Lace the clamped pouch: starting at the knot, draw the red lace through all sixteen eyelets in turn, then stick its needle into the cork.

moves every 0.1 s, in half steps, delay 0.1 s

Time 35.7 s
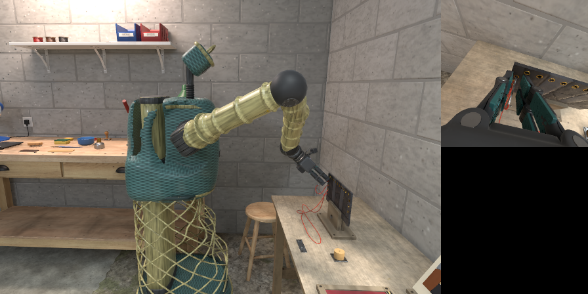C512 R625609570574567495494500400018e553502478

R486496503501500506500
R472498502501500515500
R461508501501498524500e485482496
R458520500502498528500
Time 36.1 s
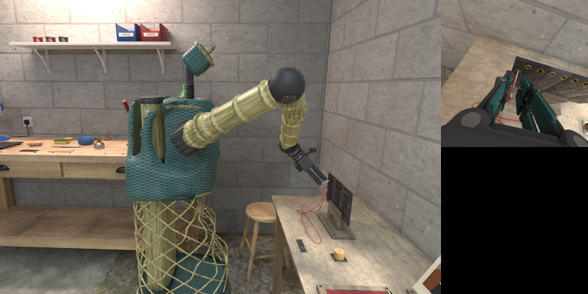C512 R619610570566575496494500400018e551499477

R462528501502500528500
R474528502501500524500
R492526502500500513500
R503524501
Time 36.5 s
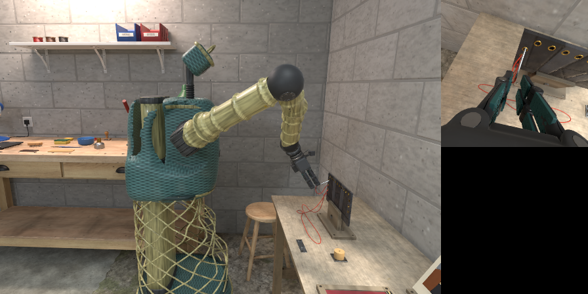C512 R614616570554584497495500400018e551498479

R504514498501500502500
hold
hold
hold
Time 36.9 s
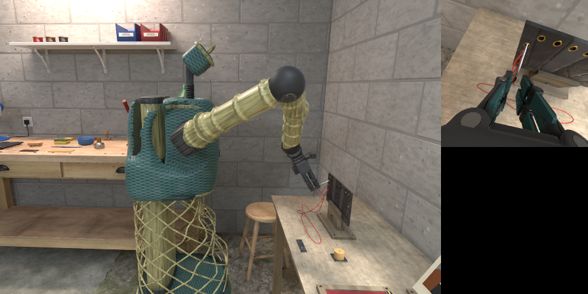C512 R614617570553585498495501400018e552498479

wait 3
R501498502
hold
hold
R500500500
